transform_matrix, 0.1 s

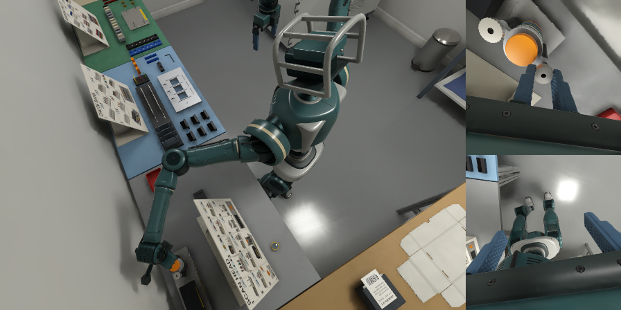R 324 -139 1352, 0 0 -100, 0 -100 0, 110. L 98 734 1030, 0 0 -100, 99 15 0, 24. Base. Camera -155 575 2004, 32 -31 -90, -76 -65 -5
right matrix: 1.000 0.000 0.000 0.324 0.000 -1.000 0.002 -0.139 0.000 -0.002 -1.000 1.352; gripper: 0.110
left matrix: -0.151 0.989 0.003 0.098 0.989 0.151 -0.002 0.734 -0.003 0.003 -1.000 1.030; gripper: 0.024
base: 0.000 0.000 0.000

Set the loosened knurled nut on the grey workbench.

right matrix: 1.000 0.000 0.000 0.324 0.000 -1.000 0.001 -0.139 0.000 -0.001 -1.000 1.352
left matrix: -0.003 1.000 0.003 0.099 1.000 0.003 -0.003 0.733 -0.003 0.003 -1.000 1.051; gripper: 0.019
